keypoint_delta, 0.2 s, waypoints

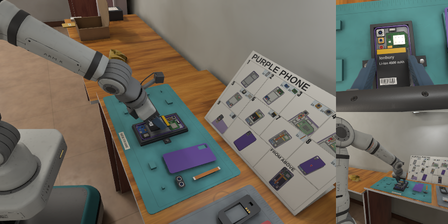R -2 465 494, 49 84 24, 43 0 -90, 54. Base. Camera 513, 4 66 75, 100 -6 0

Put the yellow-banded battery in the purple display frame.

R501504498502500495498500504 B501500500
